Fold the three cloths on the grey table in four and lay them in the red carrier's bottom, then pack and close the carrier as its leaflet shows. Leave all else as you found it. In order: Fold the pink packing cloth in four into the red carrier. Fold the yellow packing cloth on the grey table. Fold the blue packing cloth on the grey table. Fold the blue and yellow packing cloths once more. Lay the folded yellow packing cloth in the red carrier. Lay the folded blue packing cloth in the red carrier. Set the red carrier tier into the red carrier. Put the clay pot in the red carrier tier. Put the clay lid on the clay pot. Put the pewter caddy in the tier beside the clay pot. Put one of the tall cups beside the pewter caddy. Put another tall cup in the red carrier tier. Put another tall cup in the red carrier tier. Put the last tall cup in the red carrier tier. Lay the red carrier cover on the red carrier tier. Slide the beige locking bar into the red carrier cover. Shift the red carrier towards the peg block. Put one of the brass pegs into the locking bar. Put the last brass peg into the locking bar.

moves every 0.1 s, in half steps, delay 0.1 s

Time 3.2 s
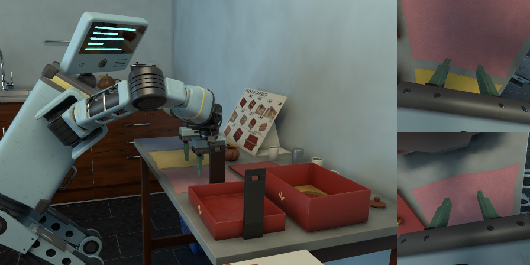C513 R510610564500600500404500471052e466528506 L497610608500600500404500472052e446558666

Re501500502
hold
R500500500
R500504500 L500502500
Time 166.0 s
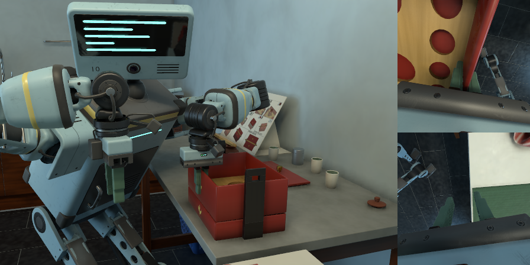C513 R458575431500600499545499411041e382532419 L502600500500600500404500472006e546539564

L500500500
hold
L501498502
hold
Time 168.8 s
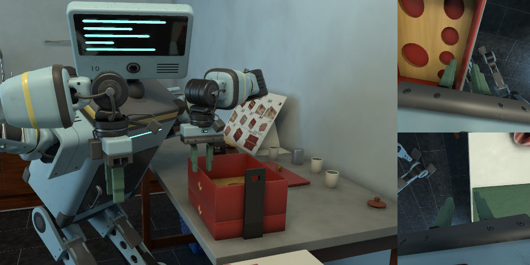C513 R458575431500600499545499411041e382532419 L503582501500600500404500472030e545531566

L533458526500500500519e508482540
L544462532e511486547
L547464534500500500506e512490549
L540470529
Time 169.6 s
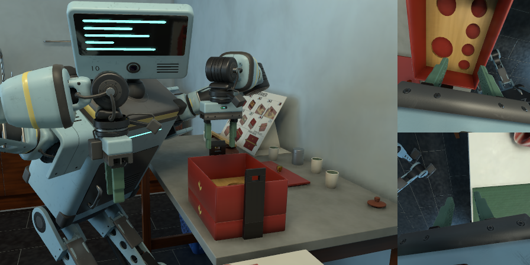C513 R458575431500600499545499411041e382532419 L516569510500600500404500472060e548527580

hold
L515502512500498500503
L533504529500496500507
L551504546500494500500
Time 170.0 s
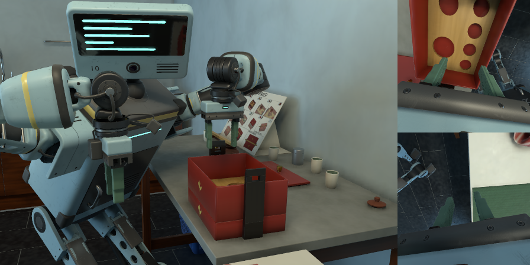C513 R458575431500600499545499411041e382532419 L518570512500600500404500471067e548527581

L564504556500492500504
L570506562501490502500e512516575
L568506563500492500505
L567504564500492500500
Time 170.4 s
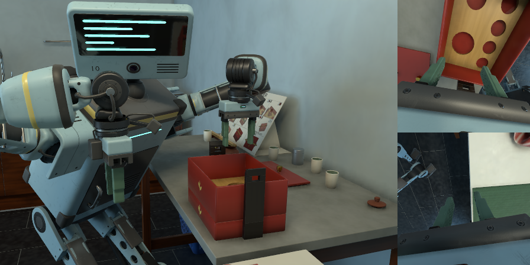C513 R458575431500600499545499411041e382532419 L532571524500600500406500465076e552531596

L565506565500492500504
L556508569502490499500
L546510573502490499504e493518571
L533512578500492500500e486518580
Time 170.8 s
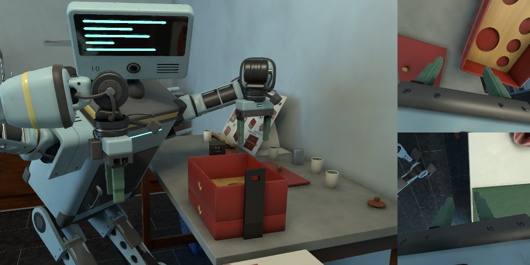C513 R458575431500600499545499411041e382532419 L546573541500600500409500458084e552537616

L522514583500492500504e483524582
L512514587500490500500e478526580
L507516590502490499504e471526585
L502516593502492499500
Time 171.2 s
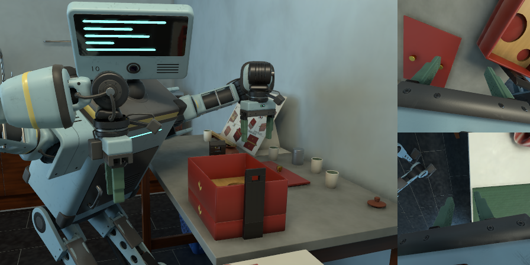C513 R458575431500600499545499411041e382532419 L550576560500600500412500452092e547543634

L501518592500492500504
L501518592501490502500
L501518592501490502504
L501516592500490500500
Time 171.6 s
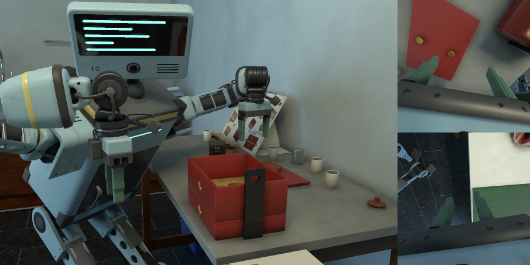C513 R458575431500600499545499411041e382532419 L550580580500600500416500446100e537551652

L499516593500490500504
L494518591502492499500
L490518589502492499500
L485518588501492502500
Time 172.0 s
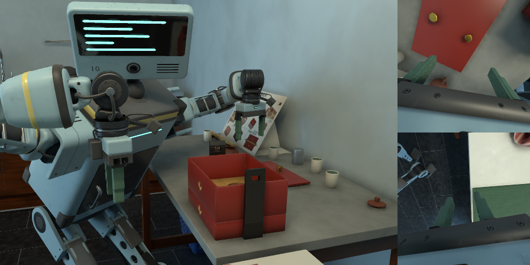C513 R458575431500600499545499411041e382532419 L549583597501600500419500441104e527557663

L479520587501492502500
Re500500500 L475520587500492500500e408520549
Re500500500 L471518585500492500500e395502547
L467518587503492501500e386486541
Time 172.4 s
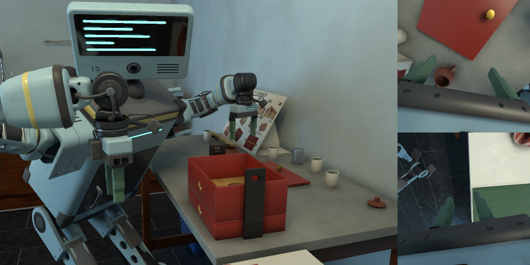C513 R458575431500600499545499411041e382532419 L544588619500600499423499436104e503564677

L467520587502492499500e380472531
L469520586500492500500e375460523
L470518583500492500500e385452509
L476514567500492500500e411462502
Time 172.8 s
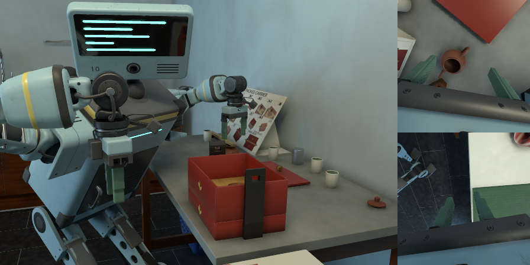C513 R458575431500600499545499411041e382532419 L538592635500600500427500432104e483558682

L483510548e444480498
L490506525
hold
L500500500
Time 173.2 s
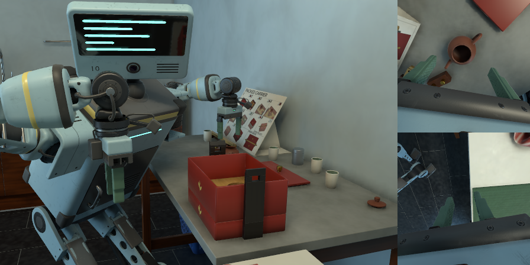C513 R458575431500600499545499411041e382532419 L535593644500600500428500430104e469553682

hold
L502502499500498500500
L502510499500494500500
L503520501500488500497
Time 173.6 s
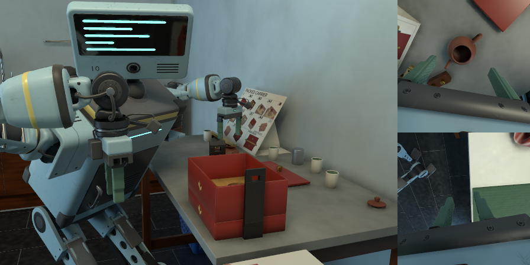C513 R458575431500600499545499411041e382532419 L535594644500600500429500429104e469553682

L506534501500482500500
L506542501500480500500
L506544501500482500500
L503542501500486500500e500508500
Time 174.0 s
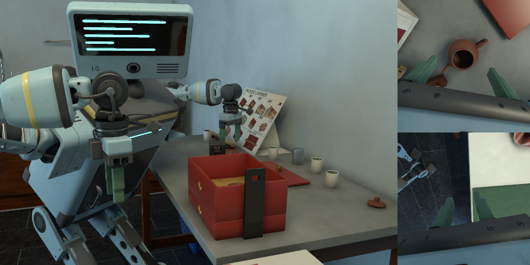C513 R458575431500600499545499411041e382532419 L536601644500600500439500421101e468553682

L502538499e498508501
L502534499e498504501
L500534500e498502501
L500534500e503506501
